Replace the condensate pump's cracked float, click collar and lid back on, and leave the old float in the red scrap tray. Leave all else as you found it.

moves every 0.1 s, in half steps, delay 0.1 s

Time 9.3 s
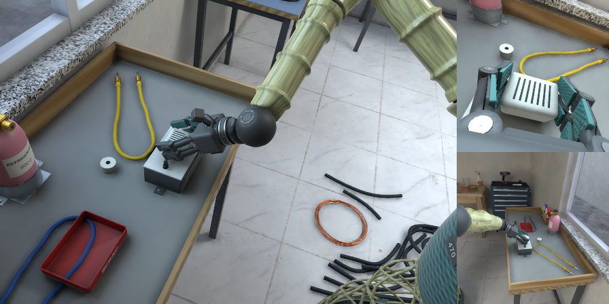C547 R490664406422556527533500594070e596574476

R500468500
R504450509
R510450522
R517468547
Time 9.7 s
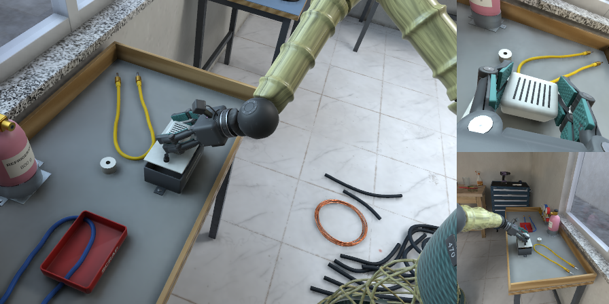C547 R491658407422556527533500594070e599572477

R523486571
R532496591
R536498600
R538498603
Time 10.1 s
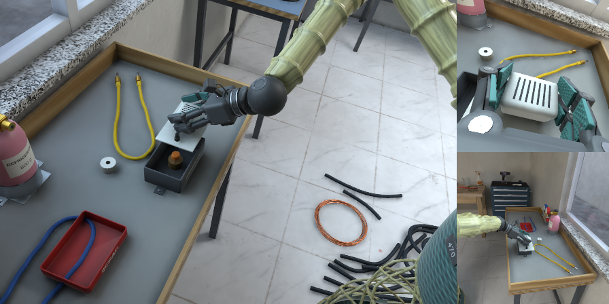C547 R497655427422556527533500594070e617574491

R538498603
R536504600
R534512594
R528540575
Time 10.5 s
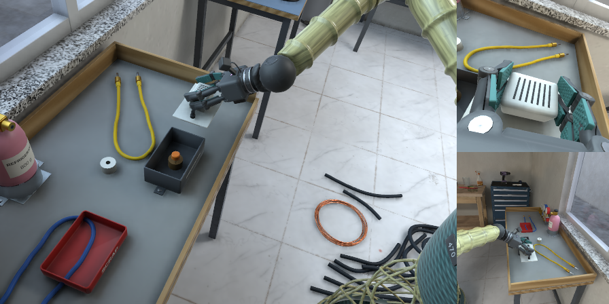C547 R504656446422556527533500595070e633580501

R519570551
R509582525
R502576505
R504552498
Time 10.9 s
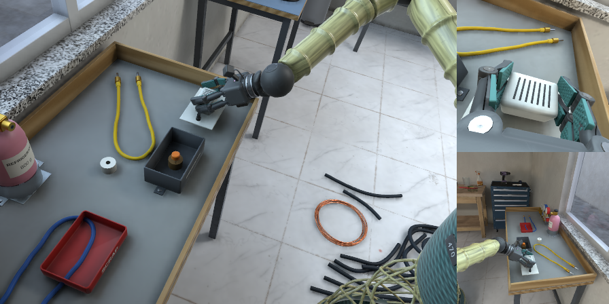C547 R507671456422556527533500594070e640590507

R501530497500500500512
R501512497
hold
hold
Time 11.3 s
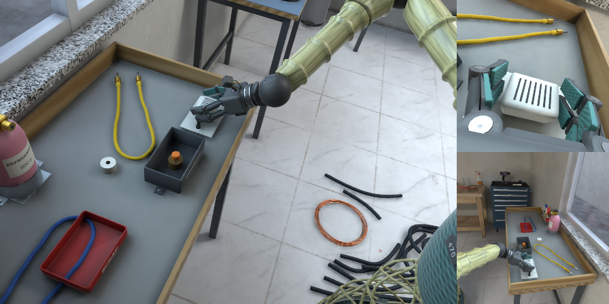C547 R508677456422556527533500594082e638593507

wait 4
R499498498
hold
hold
hold
R501478497
R501456497
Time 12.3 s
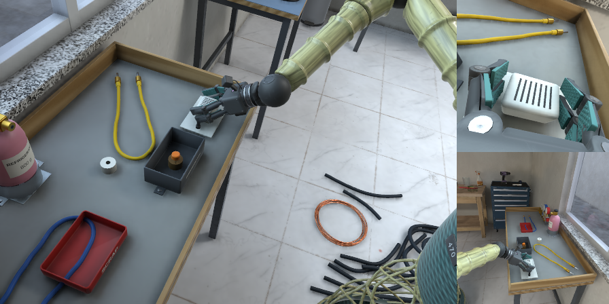C547 R508677456422556527533500594082e638593507

R500432496
R497422488500500500496
R488432464
R480454437501500497491
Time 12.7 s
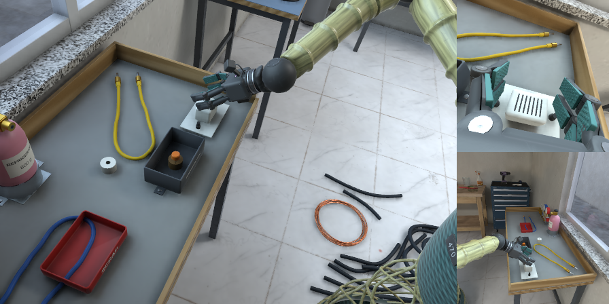C547 R507662454422556527533500594078e641588506

R473478416
R471492403499500498495
R472500400498500496500
R471500401498500496494
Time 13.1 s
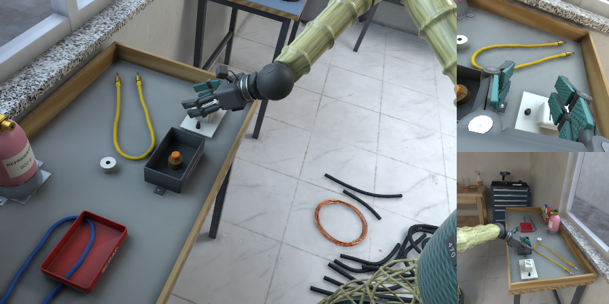C547 R501658433423558527533500594065e623576495

R469498398
R471502401499500498496
R474504413498500496500
R479510430
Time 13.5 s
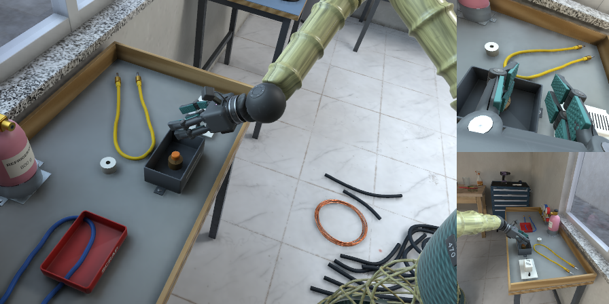C547 R495658414424560527534500594055e608572484

R487518451
R494526472
R498518490
hold
